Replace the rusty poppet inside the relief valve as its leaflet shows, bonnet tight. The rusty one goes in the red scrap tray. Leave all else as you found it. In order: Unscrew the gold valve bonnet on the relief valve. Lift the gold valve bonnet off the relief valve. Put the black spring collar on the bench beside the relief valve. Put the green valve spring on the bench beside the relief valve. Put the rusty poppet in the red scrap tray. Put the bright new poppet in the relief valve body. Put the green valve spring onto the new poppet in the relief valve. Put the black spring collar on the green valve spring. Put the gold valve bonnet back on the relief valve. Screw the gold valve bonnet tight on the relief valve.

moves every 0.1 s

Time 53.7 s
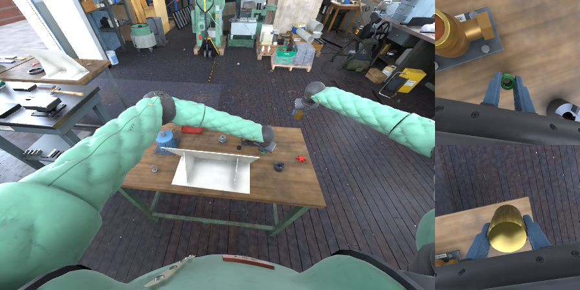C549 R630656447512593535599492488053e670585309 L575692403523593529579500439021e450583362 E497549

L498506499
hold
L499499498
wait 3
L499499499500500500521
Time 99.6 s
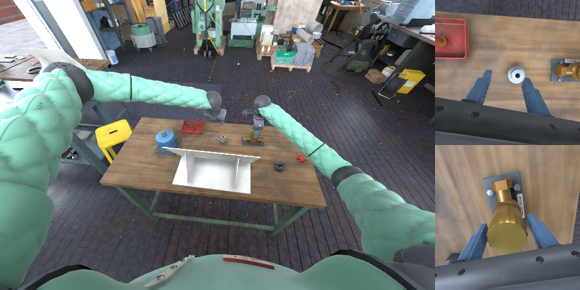C549 R563678427501600500497500600067e630635319 L504660431511593534595500470052e394558358 E497549

R499498499500446501500
R499498498500448501500
R499498498500446500500
R499497499500447500500
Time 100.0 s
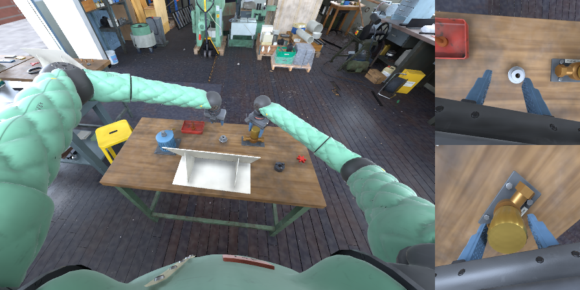C549 R563678427500600500424500565067e636626323 L504660431511593534595500470052e394558357 E497549

R499498499500448500500e500488510
R499498499500447501500
R500498499500448501500
R500497499500447500500
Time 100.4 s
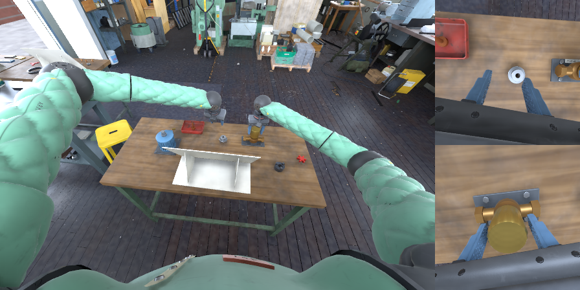C549 R563678427500600500400500491067e640619325 L504660431511593534595500470052e394558357 E497549

R499498499500447500500
R499498499500447500500
R499498499500448500500
R499498499500447500500
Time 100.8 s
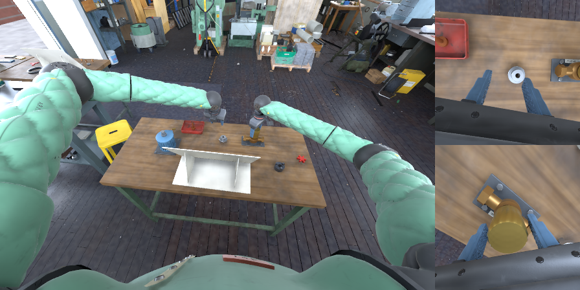C549 R563678427500600500437500422067e642613327 L504660431511593534595500470052e394558357 E497549

R499497499500446501500
R499497499500446500500
R499498499500447500500
R499498498500446500500
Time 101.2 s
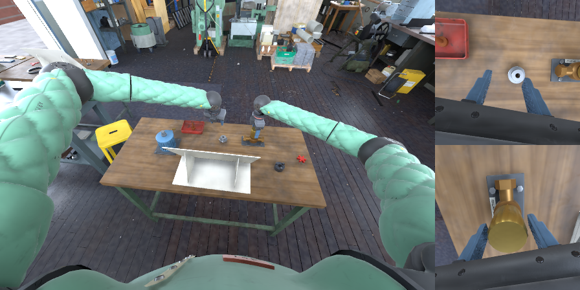C549 R563678427500600500514500401067e644607329 L504660431511593534595500470052e394558357 E497549

R500498499500447500500
R499498499500447500500
R499498499500448500500
R499498498500448500500e493497507
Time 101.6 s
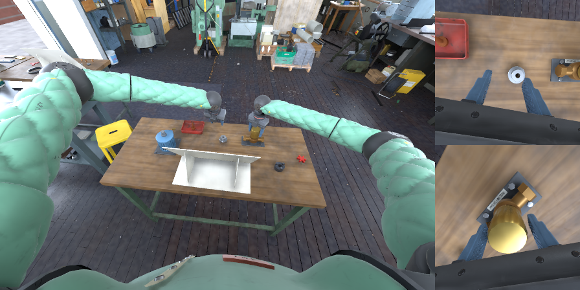C549 R563678427500600500581500442067e645602331 L504660431511593534595500470052e394558357 E497549

R499497499500447500500
R499499499499446500500
R499498499500446500500
R499498499500448500500
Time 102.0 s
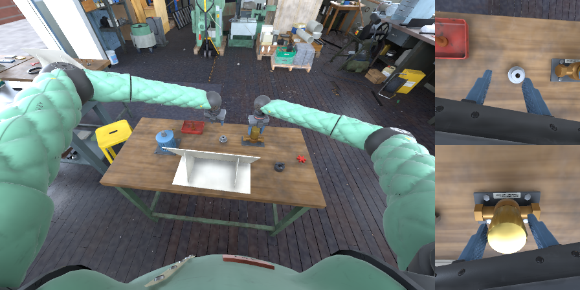C549 R563678427500600500598500520067e645599332 L504660431511593534595500470052e394558357 E497549

R499498499500460500500
R499498499500480500500
hold
hold
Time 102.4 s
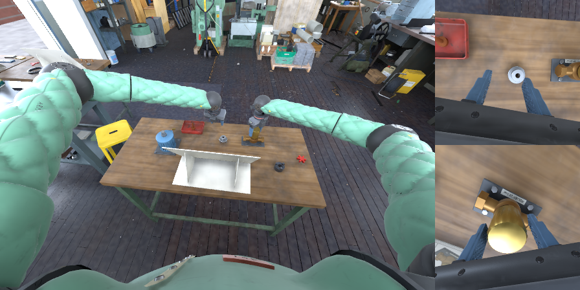C549 R563678427500600500584500554067e646597333 L504660431511593534595500470052e394558357 E497549

R499498498500501500475
hold
hold
hold
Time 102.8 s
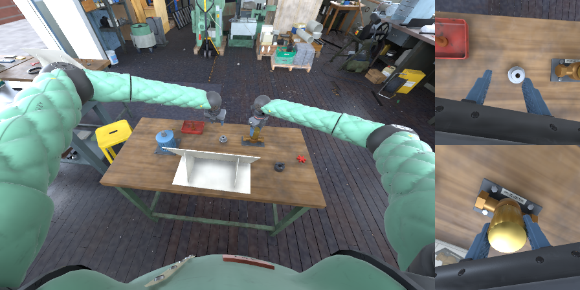C549 R563678427500600500584500554053e646597333 L504660431511593534595500470052e394558357 E497549

R499498499500504500500
R499498499500522500500
R499498499500542500500
R499498499500551499500
